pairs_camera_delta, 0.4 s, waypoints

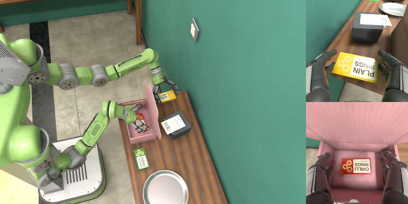R -63 87 1361, 54 21 81, 32 84 -43, 126, tips 18 -72 147, 18 72 147, -18 73 147, -18 -72 147. L 82 -31 1457, 38 89 23, -86 44 -27, 99, tips 18 58 147, 18 -57 147, -18 -62 145, -18 62 145. Base. Camera 2104, 5 -48 -88

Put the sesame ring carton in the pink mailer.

R: position x=-1 y=+6 z=-50 rotation rx=+1.4 ry=-3.7 rz=-7.1 thumb thumb_x=+0 thumb_y=+1 thumb_z=+0 index index_x=+0 index_y=+0 index_z=+0 middle middle_x=+0 middle_y=-1 middle_z=+0 ring ring_x=+0 ring_y=+0 ring_z=+0 | L: position x=-78 y=-62 z=+29 rotation rx=+1.9 ry=-6.2 rz=-8.1 grip=+1 thumb thumb_x=+0 thumb_y=+0 thumb_z=+0 index index_x=+0 index_y=-1 index_z=+0 middle middle_x=+0 middle_y=+10 middle_z=+2 ring ring_x=+0 ring_y=-11 ring_z=+2 | base forward=+0 left=+0 turn_left=+0.0
